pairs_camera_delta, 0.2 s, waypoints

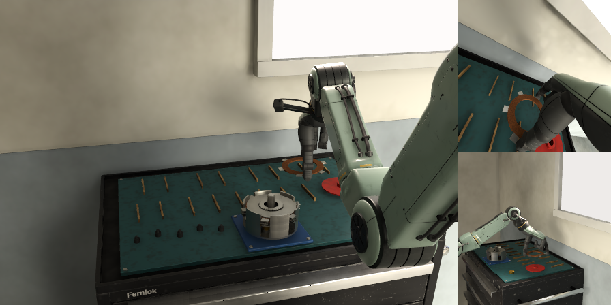R 187 24 1062, -2 92 39, 11 -39 91, 72, tips 19 -7 149, 19 116 150, 8 54 77, -13 51 68. Base. Camera 476, 0 -93 -37

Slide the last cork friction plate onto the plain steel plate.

position x=-23 y=+5 z=-50 rotation rx=-0.6 ry=-0.3 rz=+0.8 grip=-15 thumb thumb_x=+0 thumb_y=+9 thumb_z=+2 index index_x=+0 index_y=-9 index_z=+2 middle middle_x=+0 middle_y=+0 middle_z=+0 ring ring_x=+0 ring_y=+0 ring_z=+0 | base forward=+0 left=+0 turn_left=+0.0
